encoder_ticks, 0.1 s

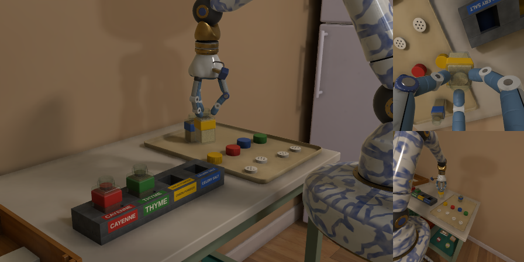R joints -9 20 8 98 -6 60 -19, 507 115 171, 4 -2 -100, 78 63 2, 29, tips 0 -22 146, 22 12 146, -18 11 146. Torso joints 522. Base. Camera -204 930 444, 64 -71 -29, -74 -67 0
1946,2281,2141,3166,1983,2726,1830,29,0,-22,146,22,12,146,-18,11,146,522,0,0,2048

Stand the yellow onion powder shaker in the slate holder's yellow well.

1901,2273,2180,3174,1977,2736,1813,14,0,-16,144,10,6,141,-7,8,142,522,0,0,2048
